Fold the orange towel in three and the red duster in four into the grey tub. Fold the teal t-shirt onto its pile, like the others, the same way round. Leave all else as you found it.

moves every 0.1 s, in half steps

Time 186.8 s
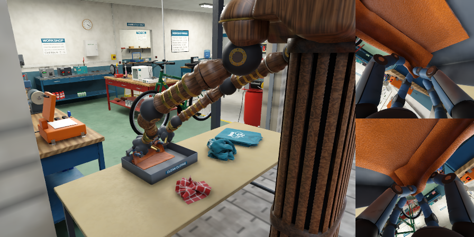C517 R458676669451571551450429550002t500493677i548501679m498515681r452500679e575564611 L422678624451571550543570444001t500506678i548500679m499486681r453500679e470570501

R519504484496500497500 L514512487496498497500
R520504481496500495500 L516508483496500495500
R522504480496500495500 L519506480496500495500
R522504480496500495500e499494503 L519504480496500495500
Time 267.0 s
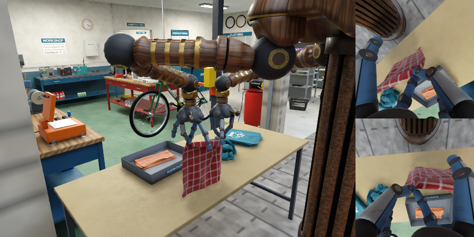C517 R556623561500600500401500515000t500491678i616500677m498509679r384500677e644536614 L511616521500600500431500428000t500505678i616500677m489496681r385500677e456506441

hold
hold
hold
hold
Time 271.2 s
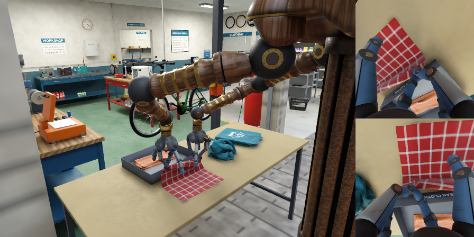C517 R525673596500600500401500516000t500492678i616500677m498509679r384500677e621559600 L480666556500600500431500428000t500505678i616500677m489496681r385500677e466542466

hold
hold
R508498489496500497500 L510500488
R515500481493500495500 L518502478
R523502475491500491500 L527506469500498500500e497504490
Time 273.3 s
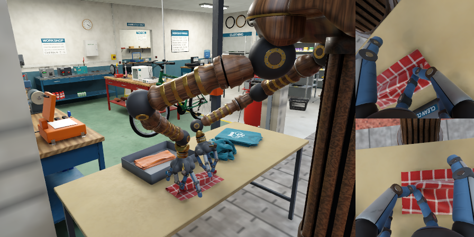C517 R544686574528591469406533510000t500492678i616500677m498509679r384500677e616572591 L501686531500600500431500427000t500505678i616500677m489496681r385500677e466553455

hold
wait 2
R511498490502500499500 L506498495
R520498481504498498500 L509500491
R523498475505498497500e503496505 L513504489498502501500
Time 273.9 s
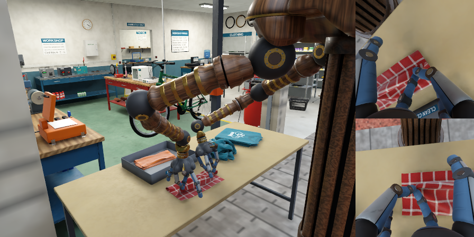C517 R546686572529591470406533510000t500492678i616500677m498509679r384500677e618572592 L501686531500600500431500427000t500505678i616500677m489496681r385500677e466553455

R525498474507498496500 L514508488
R518500482511498495500 L512510492
R511504490513498494500 L507512496
R503510496513496496500 L504516498
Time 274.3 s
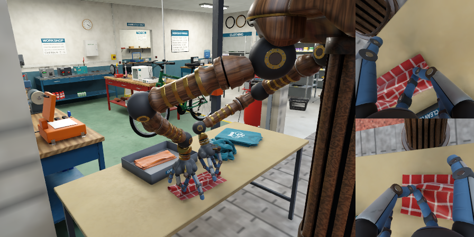C517 R550687569532592478407535511000t500492678i616500677m498509679r384500677e618570593 L504688529500600499431499428000t500505678i616500677m489496681r385500677e466555455

R499516503516496497500 L504520500
R496518506516498497500 L504518503
R494516510512498497500 L500514504
R491516513510498497500 L498512505
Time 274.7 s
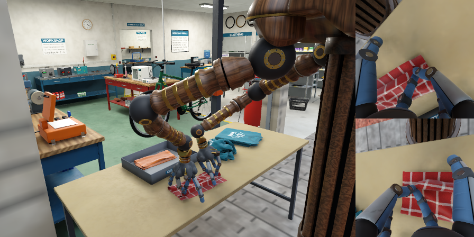C517 R549691571536593488408537513000t500492678i616500677m498509679r384500677e612570590 L504693530500600499431499428000t500505678i616500677m489496681r385500677e468558456

R487514515508498498500 L498510505
R489510514506498499500 L498506505
R492506511506498499500 L497502504
hold
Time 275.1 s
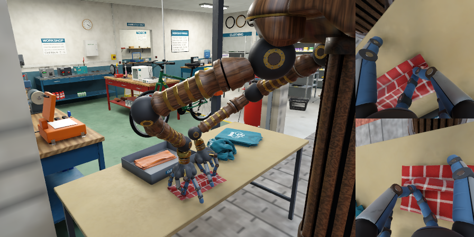C517 R546693574537593493408538514000t500492678i616500677m498509679r384500677e607571587 L503694531500600499431499428000t500505678i616500677m489496681r385500677e469559457

R501498502
hold
hold
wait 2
R504498498t500524482i502500499m502462469r498500499 L504498498t500476482i503500498m506541468r497500499
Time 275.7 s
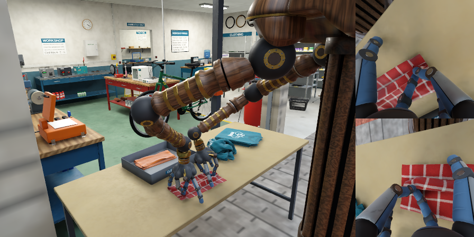C517 R546693574537593494408538514000t500492678i616500677m498509679r384500677e607571587 L503694531500600499431499428000t500505678i616500677m489496681r385500677e469559457

R505498497t500508492i514500493m502483485r487500493 Lt500495493i515500492m506519484r488500494
R505498497t500488499i517500491m502508497r477500487 L504496498t500514500i524500485m509490496r477500487
R505498497t500482501i521500487m502518500r479500487 L505496496t500519502i521500486m512479500r479500487
R505496496t500480503i515500489m502521502r484500489 Lt500524504i516500489m514472501r484500489e501496506
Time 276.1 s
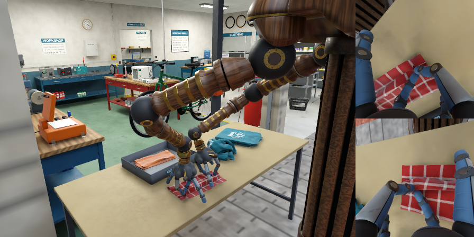C517 R546693574537593494408537514012t500482677i633500668m500514675r364500666e608571587 L503694531500600499431499428007t500516677i636500665m495490677r366500666e469559457

Rt500489502i511500491m500515503r490500491 L504498498t500514502i509500493m506480501r489500492
Rt500497501i508500493m500505502 Lt500505500i506500495m501492500
Rm500500501 L504498498t500499500m499500500r496500497
Rt500501500r495500496 Lr499500499
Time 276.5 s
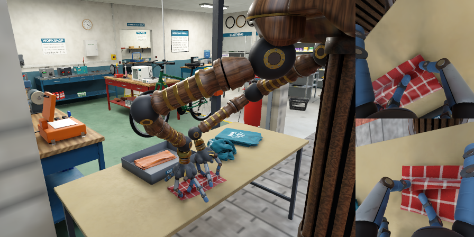C517 R546693574537593494408538514037t500472679i645500658m500528679r359500662e608571587 L503694531500600499431499428038t500529679i645500658m501471679r354500658e469558457

R504498498r495500496
Lm500501500
Lr498500498
R502496499501500502500 L503496501
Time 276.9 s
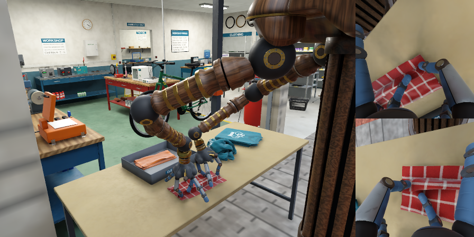C517 R546693573537593494408538514035t500472679i646500658m500527679r354500658e608571587 L503694530500600499431499428035t500528679i646500657m500472679r356500659e469558457

R501488497500496509500e509488513 L500486500500502500500
R502476495500490513500 L498476501500504500500
R505462496501486520500 L496466502500504500500
R505456493501484524500 L496458502500506500500
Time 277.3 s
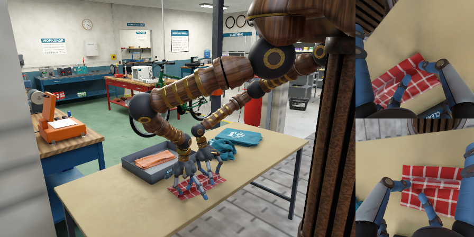C517 R546688573528596497404528508035t500472679i646500658m500527679r354500658e614567593 L502689531500600500429500429035t500528679i646500657m500473679r356500659e467555457

R505454493500484527500 L495454503502506499500
R503454492500484527500e553472536 L495456504502506499500
R503458492501484524500 L495458504500506500500
R504464494499486521500 L496464502e493472508
